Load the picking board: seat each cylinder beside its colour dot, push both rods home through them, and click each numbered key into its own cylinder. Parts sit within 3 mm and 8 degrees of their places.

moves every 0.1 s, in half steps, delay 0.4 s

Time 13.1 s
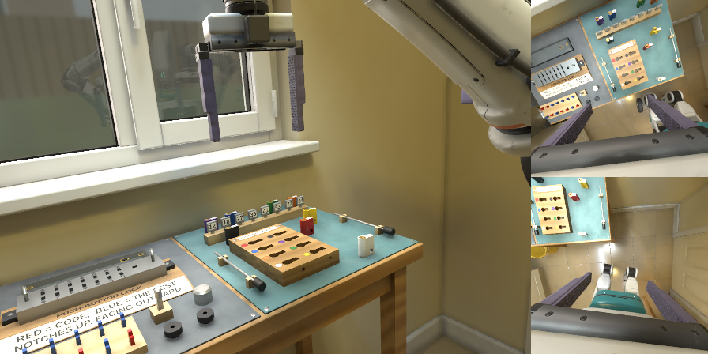C512 R599508405500600500594500535128e672455416 L497514395500600500594500535128e512465324

hold
B502500506
B507500521
B512500538
L497502500 B516501551
R497500500 L497502497 B518501555
B517501551
B512500538
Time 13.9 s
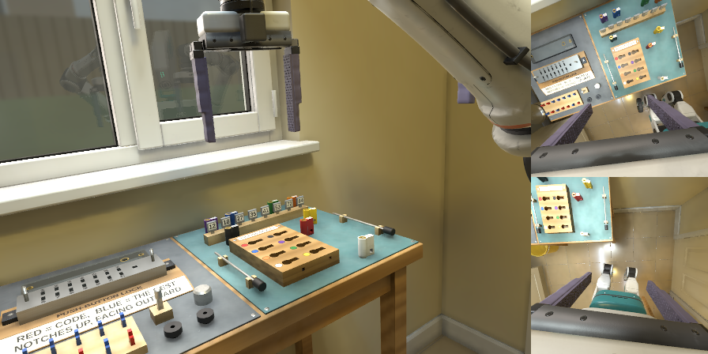C512 R594508406500600500591500541128e666455421 L493513389500600500591500541128e512465319

L503498500 B506500520
L504498501
R503500500 L503498503
hold
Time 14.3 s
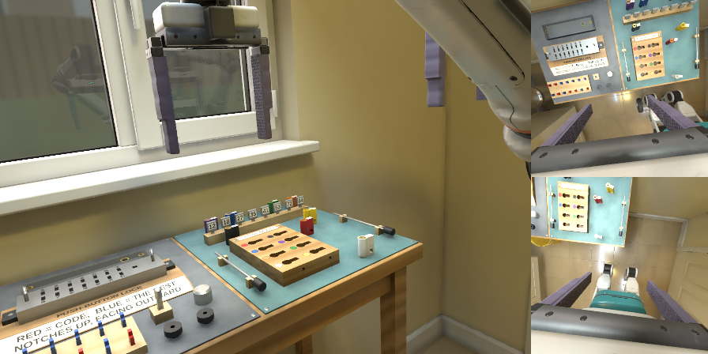C512 R581508406500600500584500554128e650455431 L483514374500600500584500554128e513465307

hold
hold
R538500524 L500500500500500500460
R576500548 L500500500500500500460
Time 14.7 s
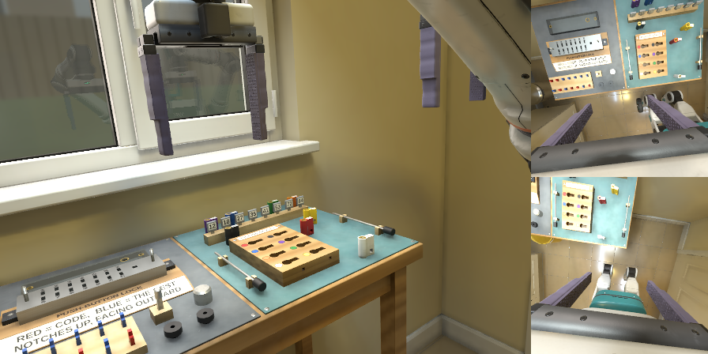C512 R580508406500600500584500554128e649455432 L483514373500600500584500555128e513465307

R592500558e590514540 L503498503500500500460
R587500557e590516531
R586500555e588522529
R589500555e585528526 L499500499500500500460
R590500557e583532522 L500500500500500500460
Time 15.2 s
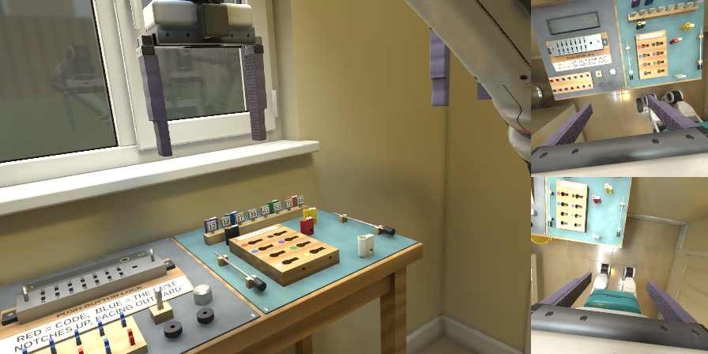C512 R588508411500600500584500554128e657456437 L483514373500600500584500555128e513465307

R587498557e581536516
R586498555e578538510
R582500551e571538506
R552500533
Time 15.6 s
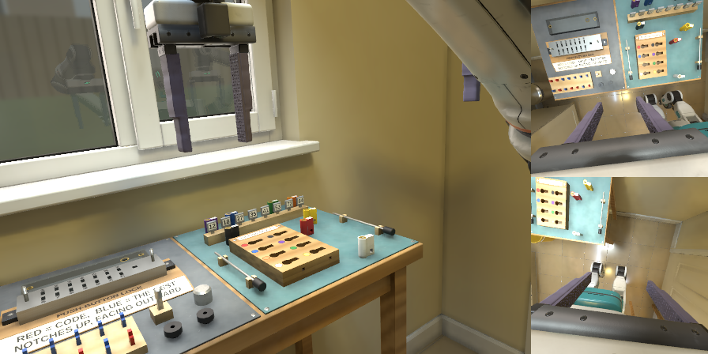C512 R610508425499600500584501554128e683463445 L483513373500600500584500554058e513465307

R517500511
hold
hold
hold
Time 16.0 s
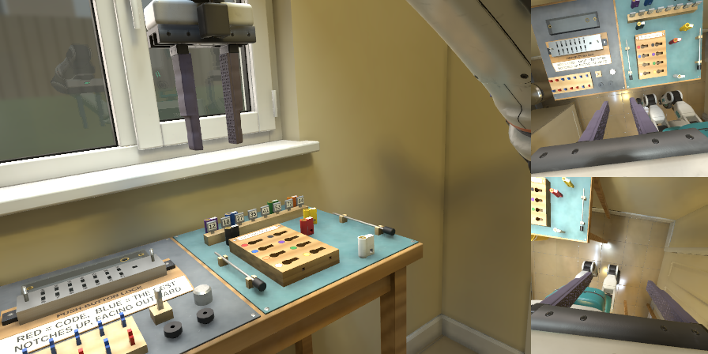C512 R628508436499600500584501554128e697471446 L483513373500600500584500555048e513465307

hold
L499502501501500501500
L494504503504502501500
L491504506507504501500
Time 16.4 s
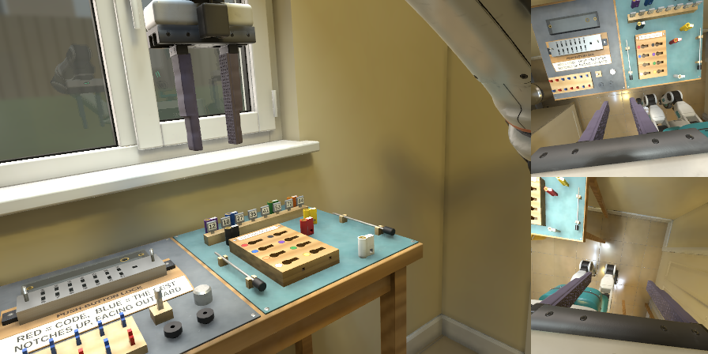C512 R629508437500600500584500554128e697471446 L483514373500600500584500555048e513465307

L487504510511504503500e503502489
L484504513513504504500e506500486
L483504514514506506500e503504483
L482508515517508506500e500508480
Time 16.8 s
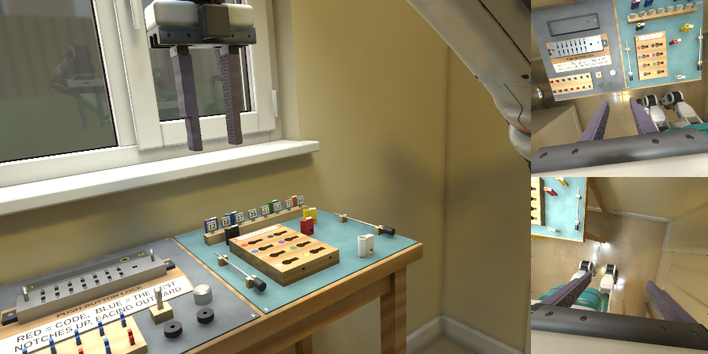C512 R629508437500600500584500554128e697471446 L483514374499600502584500554048e513465306

L479508518518508507500e500510477
L476506521521508507500e499510476
L473506524523510509500e499512473
L472504525525512511500e500516472
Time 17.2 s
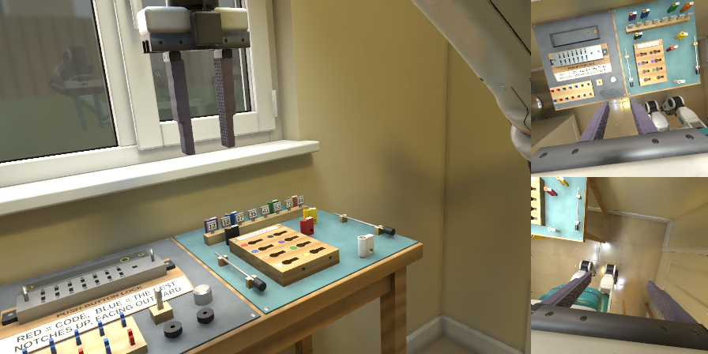C512 R629508437500600500584500554128e697471446 L479515376497599511586497551048e513466303

L470502527527512513500e500518469
L470500530528512514500e500520469
L470498532530512516500e499522467
L470494535531514517500e499526467
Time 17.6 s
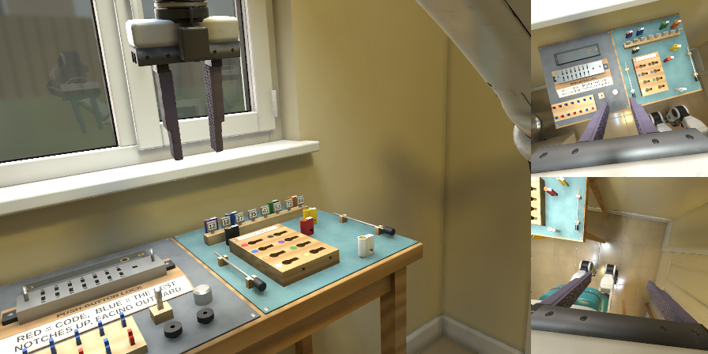C512 R629508437500600500584500554128e697471446 L474516381493596526590495544048e513468298

L470490538534514520500e499528467
L473486538535514521500e499532467
L476480541537512523500e497534469
L479476541537512526500e496538470
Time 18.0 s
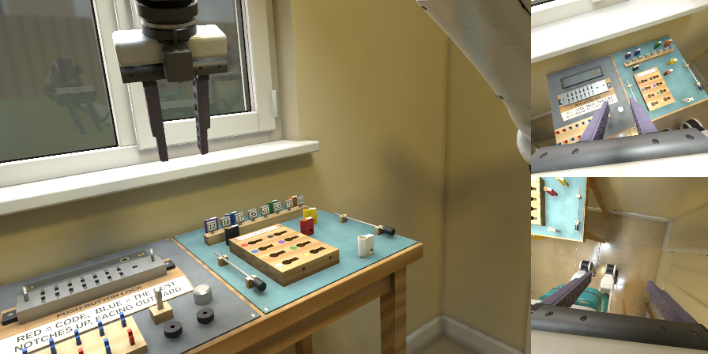C512 R629508437500600500584500554128e697471446 L467516388486586550594497533048e513474290

L481472541538512527500e494540472
L486464540541510530500e494542475
L490458538542508531500e494544477
L497452537542508531500e492546483
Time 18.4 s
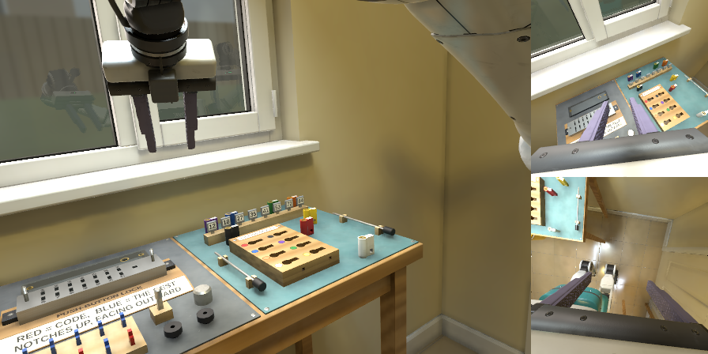C512 R629508437500600500584500554128e697471446 L461513397479566572597506523048e512481283

L500446534542506534500e490546487
L504440530544502536500
L508434523545498537500
L514426514544494541500
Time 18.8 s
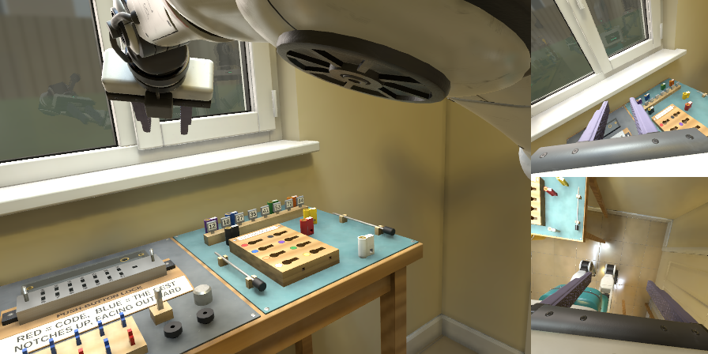C512 R629508437500600500584500554128e697471446 L458505405474535590596522520048e511491279

L518420507544492550500e484546507
L524412499544488561500e477560517
L534406492539482574500e476556524
L542414489532480581500e480542525
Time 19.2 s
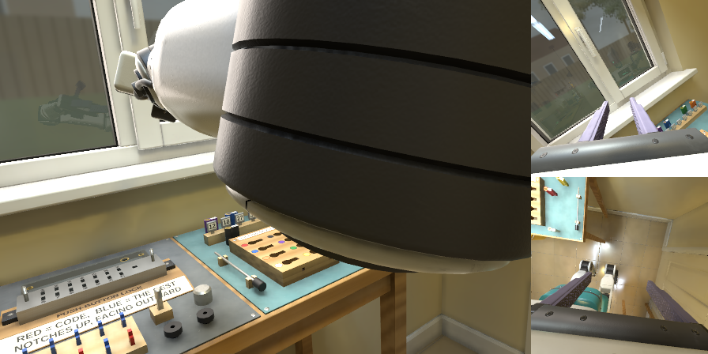C512 R629508437500600500584500554128e697471446 L460491411470497595587540529048e508501278

L550430490524480581500e482534527
L554450495517480576500e484528524
L558464499512480575500e487524524
Re501498499 L562478503511482574500e487518524
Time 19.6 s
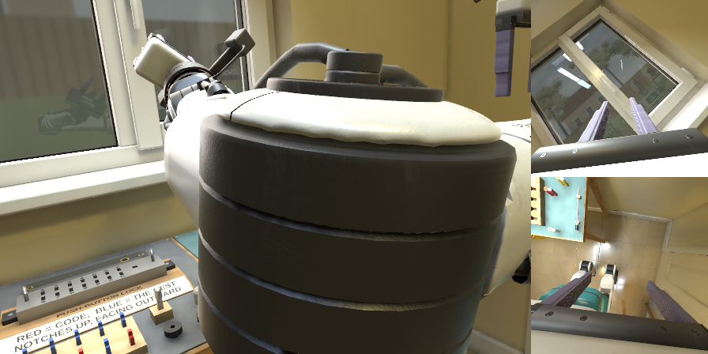C512 R629508437500600500584500554128e697471446 L465475411471459587562561549048e505510280

L566490507508484574500e489514525
L573500512510484575500e486516528
L576516517508486574500e487514527
L579524520508488574500e487510530
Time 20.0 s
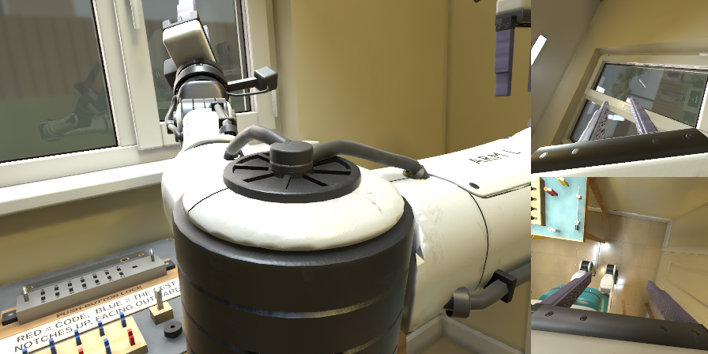C512 R629508437500600500584500554128e697471446 L478462410495435576503576565048e501517287

L579536523510488575500e487504530
L579550526508490576500
L576560526508494576500
L572570527508496576500
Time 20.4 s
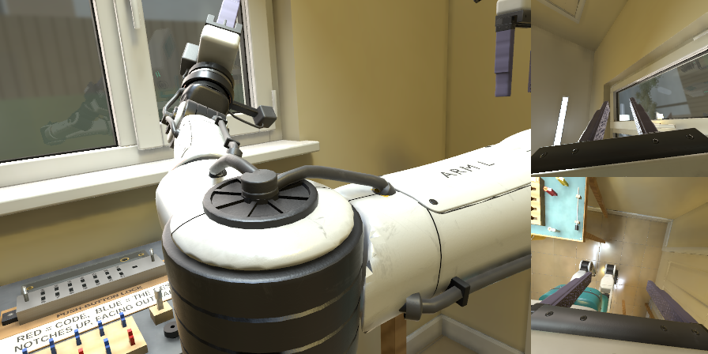C512 R629508437500600500584500554128e697471446 L495463413524435572456559568048e498520293

L568578529510498575500
L564586527511500576500e490496535
L556592526510502578500e491492534
L548596523510506578500e491490537
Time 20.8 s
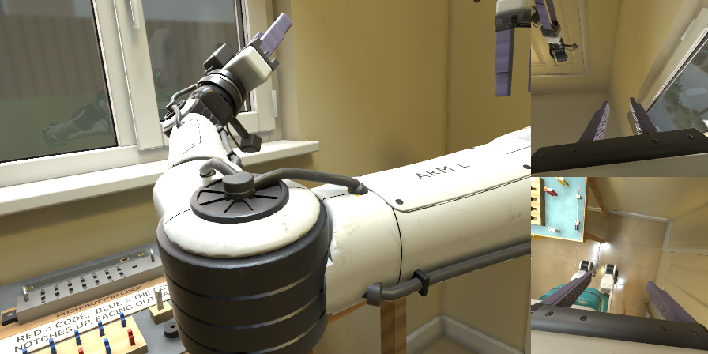C512 R629508437500600500584500554128e697471446 L512474418552452571428520567048e496521300

L537602523511510576500e491488542
L527602521511514576500e493486544
L517602517511516576500e494486542
L504598513510518575500e496482541
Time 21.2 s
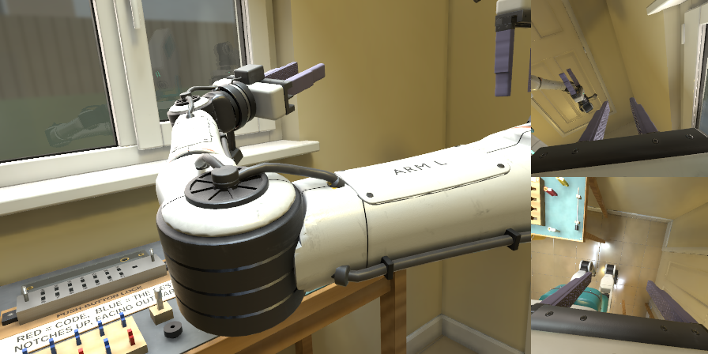C512 R629508437500600500584500554128e697471446 L525494424572484568431472567048e493520308

L490594513507518572500
L477588511504518569500
L467582507503520568500
L458570506500520565500
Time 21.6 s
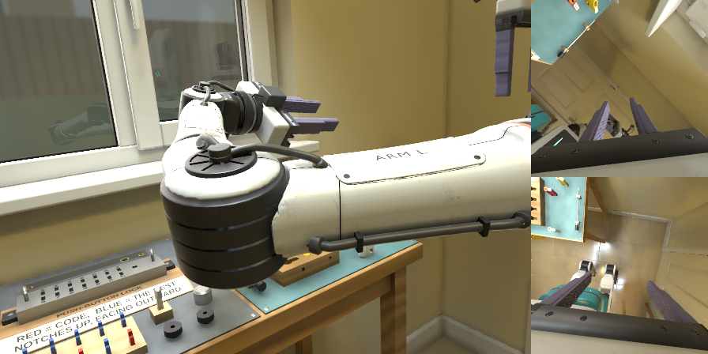C512 R629508437500600500584500554128e697471446 L530516428578522559467434568048e492517318

L450560504497520562500e503470537
L443550503497518559500e504468527
L438540500496518555500
L436530498494516551500
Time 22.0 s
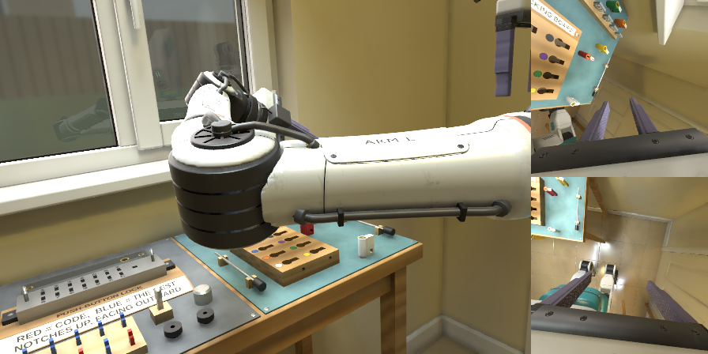C512 R629508437500600500584500554128e697471446 L524535430565558549515427567048e492514326

L436520498494514548500
L438514497491514545500
L441506497490512541500
L445500496491510537500
